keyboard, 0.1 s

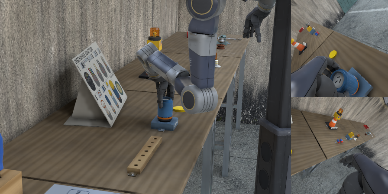R 441 304 1976, 0 100 0, -25 0 97, 96, tips 15 -12 123, 21 106 124, 4 106 125, -13 107 122, -28 104 102. L 83 536 1804, -1 100 1, -50 1 -87, 52, tips 15 -14 124, 21 -82 125, 4 -81 125, -12 -74 121, -28 -76 109. Base. Camera 1494, 0 27 96, 100 -1 0

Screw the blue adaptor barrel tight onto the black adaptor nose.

L> a1 w1 e8 x15
